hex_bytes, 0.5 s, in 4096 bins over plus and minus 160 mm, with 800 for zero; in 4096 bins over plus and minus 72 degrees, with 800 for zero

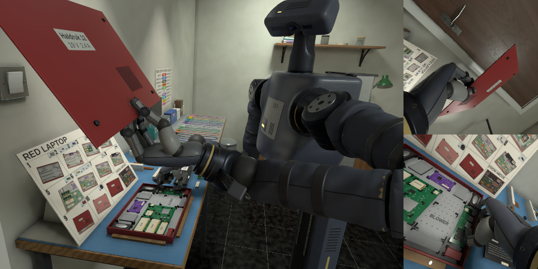R -111 507 887, 1 99 -12, -99 2 16, 22, tips 16 21 107, 17 72 108, 6 44 70, -10 41 61, -21 39 56. L -106 79 393, -50 -86 9, 86 -50 6, 0, tips 15 -41 124, 22 -53 125, 6 -51 126, -12 -49 118, -28 -53 108. Base. Camera 522, 1 29 96, 100 -4 0

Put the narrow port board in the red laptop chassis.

8097FE7B4800800800C658008008008008008008008018108018048327FD7FC810800800800800800800FFF800800800800800800800800800800800800800800800800800800
